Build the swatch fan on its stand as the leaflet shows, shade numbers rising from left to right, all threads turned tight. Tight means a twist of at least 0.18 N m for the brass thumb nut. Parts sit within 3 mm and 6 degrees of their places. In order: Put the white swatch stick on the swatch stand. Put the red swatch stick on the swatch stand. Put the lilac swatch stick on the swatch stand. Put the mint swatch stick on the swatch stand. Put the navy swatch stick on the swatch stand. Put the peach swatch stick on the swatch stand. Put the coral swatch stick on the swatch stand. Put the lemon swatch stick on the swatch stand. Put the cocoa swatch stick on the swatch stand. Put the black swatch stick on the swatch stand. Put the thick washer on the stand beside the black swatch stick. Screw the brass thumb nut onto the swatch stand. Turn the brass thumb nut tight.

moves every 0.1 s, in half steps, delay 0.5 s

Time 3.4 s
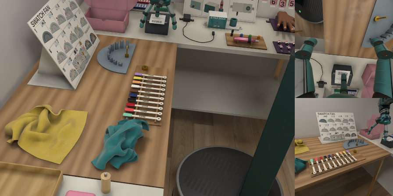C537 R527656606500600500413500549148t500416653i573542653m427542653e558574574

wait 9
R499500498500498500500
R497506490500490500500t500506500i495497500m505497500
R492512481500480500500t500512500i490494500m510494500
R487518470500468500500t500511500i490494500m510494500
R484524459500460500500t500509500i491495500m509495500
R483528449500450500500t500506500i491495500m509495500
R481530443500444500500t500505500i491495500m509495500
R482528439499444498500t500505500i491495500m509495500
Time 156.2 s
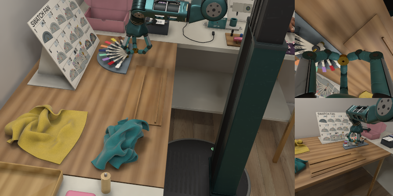C537 R502673563500600500521500402023t500479636i516509636m483510636e570605532

R487514529500468500500
R492512521500478500500
R497506514500486500500t500503498i495496497m504497497
R499502506i496497498m503497498
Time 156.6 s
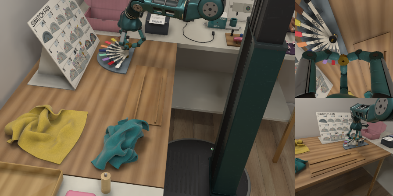C537 R495671568500600500557500418022t500479636i516509636m483510636e568605533

R500500502t500502499i497497498m503497498
Ri496497497m503497498
Ri496496497m503497498
Ri496496497m503497498
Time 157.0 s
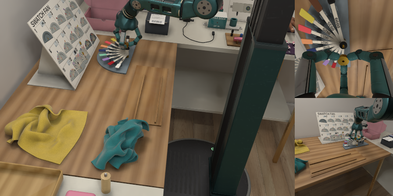C537 R492674574500600500574500433022t500479636i516509636m483510636e565605535

Ri496496497m503497498
Ri496496497m503497498
Ri496496497m503497498
Ri496496497m503497498
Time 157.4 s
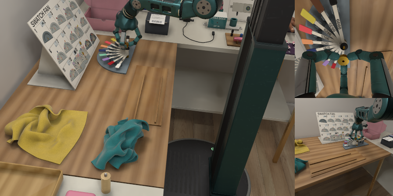C537 R492674574500600500575500434023t500479636i516509636m483510636e565605535

Ri496496497m503497498
R500500502i496496497m503497498
R504500517i497496497m503497498
R507500529i497496497m503497498
R507502527i497496497m503497498
R506504519i497496498m503497498
R503504510i497496498m503497498
R500504504i497496498m503497498
R500506500i496496497m503497498
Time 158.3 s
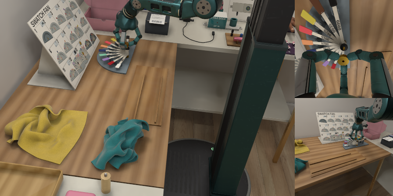C537 R493674577500600500575500434023t500479636i516509636m483510636e564605535

R500506498t500503498i496496497m503497498
R500508498i496496497m503497498
R500508500i497496498m503497498
R500506500i497496497m503497498
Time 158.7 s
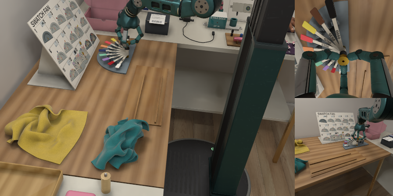C537 R494675580500600500575500434023t500479636i516509636m483510636e564605536

R500506500i496496497m503497498
Ri496496497m503497498
R500502500i497496498m503497498
Ri497496498m503497498
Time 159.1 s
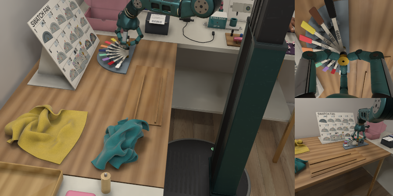C537 R494676580500600500575500433023t500479635i516509636m483510636e563605536

Ri497496498m503497498
Ri496496497m503497498
Ri496496497m503497498
Ri496496497m503497498
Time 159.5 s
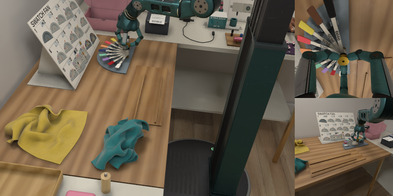C537 R494677580500600500575500433023t500479635i516509636m483510636e563605536

Ri496496497m503497498
Ri496496497m503497498
Ri496496497m503497498
Ri496496497m503496498
R500500500500502500500i496496497m503496497
R500500500500508500500i496496497m503496497
R500498500500514500500i496496498m503496498
R500498500500520500500i496495497m504496498
R500500500500536500500i496495497m504496498
R500500500500554500500i496495497m504496498
R500500500500576500500i496496497m503496497
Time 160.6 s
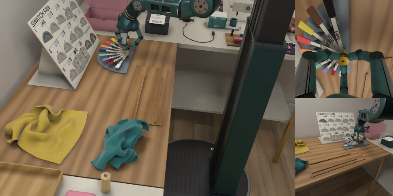C537 R494678580500600500574500432023t500479635i516509636m483510636e563605536

R500500500500594500500i496495497m504496497
R498500500500602500500t500503498i495495496m505495496
R498500500500606498500t500504498i495495496m506495496
R498500502500608498500i495494496m505495496
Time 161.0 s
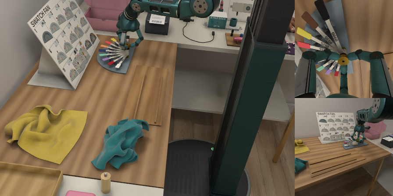C537 R494678580500600500557500418023t500479635i516509636m483510636e561605537

R498500502500608500500i494494496m506495496
R498500502500608500500i494494496m505495496
R498500502498608500500i494494496m505495497
R500500502498608500500i494494496m505495497
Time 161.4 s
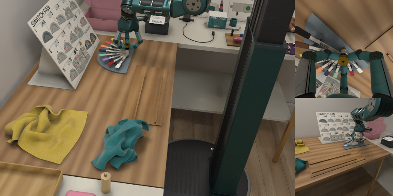C537 R494678580500600500491500400023t500479635i516509636m483510636e550603540

R500500502498608500500i494494496m505495497
R500500502498610500500i495494496m505495497
R500500502498608500500i495495496m505495497
R500500502498608502500i495495496m505495497
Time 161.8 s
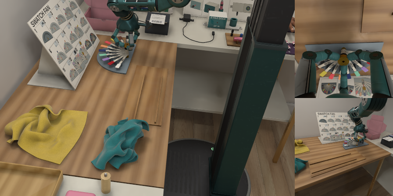C537 R494678580500600501428500430022t500480635i516509636m483510636e539599544

R500500500498608502500i495495496m505495497
R502500500498608502500t500503498i495495497m504495497
R502500500498610504500i495495497m504495497
R500500500500610504500i495495497m504495497
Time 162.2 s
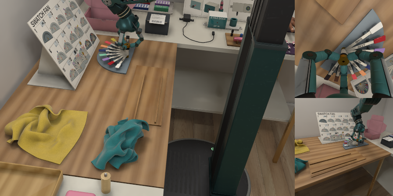C537 R494678580501600501401500515022t500480635i516509636m483510636e528590556

R500500500500608502500i495495497m504496497
R500500500500610502500i495495497m504496497
R500500498500610504500i495494496m504496496
R500500498500610504500i495494496m504496496
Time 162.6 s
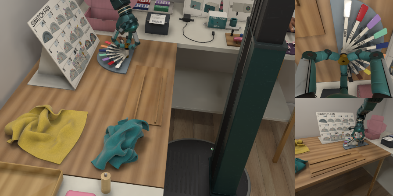C537 R494678580501600501434500575022t500480635i516509636m483510636e530590560

R500500498500610504500i495494496m504495497
R500500498502610504500i494494496m505495497
R500500498502610504500t500504498i494494495m506495496
R500500498502608502500i494494495m506495496
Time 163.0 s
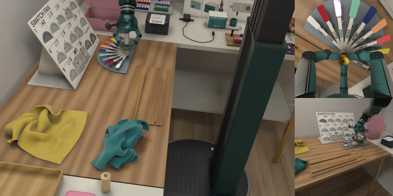C537 R494678581502600501509499600023t500479635i516509636m483510636e541596558

R500500498502608502500i494494495m505495496
R498500498504598502500i494494496m505495496
R498500498504588502500i494494496m505495496
R498500498502572504500i494493496m506495496
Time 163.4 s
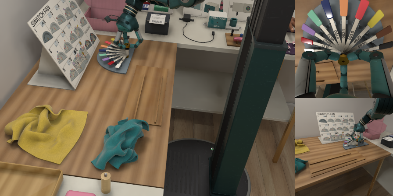C537 R494678580502600500585499553022t500479635i516509636m483510636e556603545

R498500500502540504500i494493496m506495496
R498500500502514502500i494493495m505495496
Ri494493495m505495496
Rt500503499i495495497m504496498
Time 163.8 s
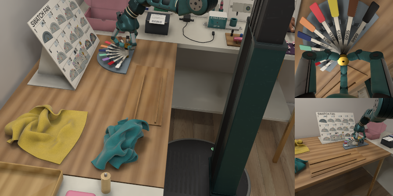C537 R494678580502600499599498489022t500479635i516509636m483510635e561605539

Rt500502500i497497499m502498499
R498500500500496500500t500501500i499499500m501499500
R498500500500490500500t500499500i500500499m500500499
R498500500500486500500t500498499i501501499m499500499
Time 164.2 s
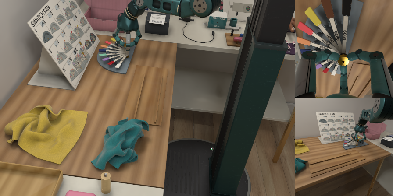C537 R494678580501600499590499456022t500479635i516509636m483510635e563605537

R498500500500476500500t500498499i501501499m498501499
R498500500500460500500t500498500i501501500m498501500
R500500500500442500500t500499500
R500500500500420500500
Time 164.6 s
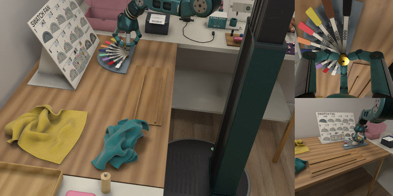C537 R494678580500600500591500459024t500479636i517510637m482510636e563605537

R500500502500402502500
R500500502500394502500i500500499
R498500502500392500500
R498500502500392498500
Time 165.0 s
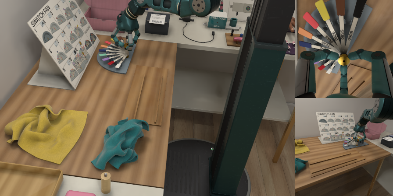C537 R494678580501600500598499481028t500477635i519511636m481511635e562605538

R500500502498392498500
R500500500498392500500
R500500500500390500500i502501500
R500500502500390498500t500500501i502501501m499501501
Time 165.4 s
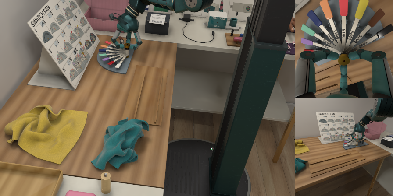C537 R494678580500600500586500551029t500476635i519511636m480511636e557604544

R500500502500392498500
R500498500500390498500
R500500500500392498500t500499501
R498500500500392498500
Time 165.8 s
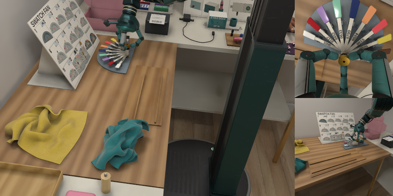C537 R494678580499600500521500598029t500476635i519511636m480511636e546599555

R498498500502390500500
R500498500502392500500
R500500498502392500500
R500500498500392500500
